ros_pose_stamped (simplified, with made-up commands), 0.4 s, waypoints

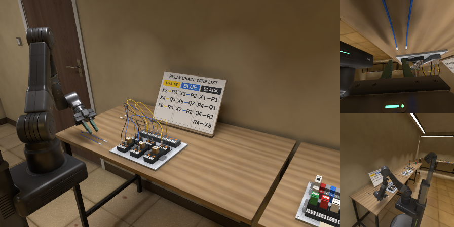R 362 65 69, -11 -79 -60, 99 -14 0, 26. Base. Camera -372 -1022 677, 73 56 -39, 59 -80 -5
pose: {position: {x: 0.3619, y: 0.0655, z: 0.0694}, orientation: {x: 0.676, y: 0.586, z: -0.336, w: 0.294}}
gripper: {position: 0.0256}
base: {forward: 0.0000, left: 0.0000, turn_left: 0.000}

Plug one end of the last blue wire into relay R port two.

pose: {position: {x: 0.3585, y: 0.0280, z: 0.0170}, orientation: {x: 0.674, y: 0.594, z: -0.329, w: 0.292}}
gripper: {position: 0.0186}
base: {forward: 0.0000, left: 0.0001, turn_left: 0.000}
